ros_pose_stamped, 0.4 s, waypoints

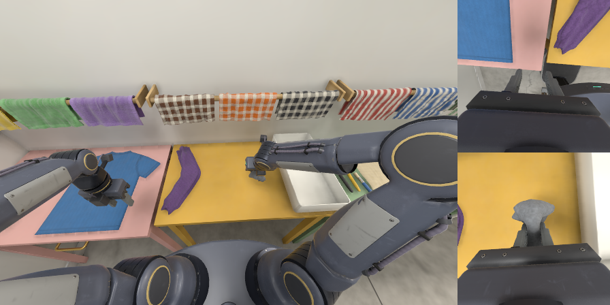R 439 -145 133, 42 -2 -91, -5 -100 0, 23. L 290 360 172, -1 0 -100, 0 -100 0, 48. Base. Head -3 49. Camera 50 -4 691, 66 -3 -75, -5 -100 0
right_pose: {position: {x: 0.4386, y: -0.1452, z: 0.1327}, orientation: {x: 0.976, y: -0.023, z: 0.216, w: 0.003}}
right_gripper: {position: 0.0234}
left_pose: {position: {x: 0.2897, y: 0.3597, z: 0.1720}, orientation: {x: -1.000, y: 0.000, z: 0.004, w: 0.002}}
left_gripper: {position: 0.0482}
base: {forward: 0.0000, left: 0.0000, turn_left: 0.000}
head: {pan: -0.052, tilt: 0.849}

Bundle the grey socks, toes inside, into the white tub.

right_pose: {position: {x: 0.4924, y: -0.2856, z: 0.1488}, orientation: {x: 0.977, y: -0.014, z: 0.211, w: 0.001}}
right_gripper: {position: 0.0199}
base: {forward: -0.0001, left: 0.0002, turn_left: 0.000}
head: {pan: -0.054, tilt: 0.849}
